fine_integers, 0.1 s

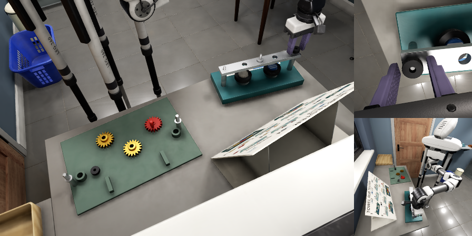R 808 73 951, 0 1 -100, -73 -69 0, 39. Camera 770 -746 1580, -31 51 -80, 91 39 -10
80796,7324,95110,-28818,12395,37,3870

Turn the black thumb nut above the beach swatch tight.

80811,7369,95100,-30169,8645,50,0
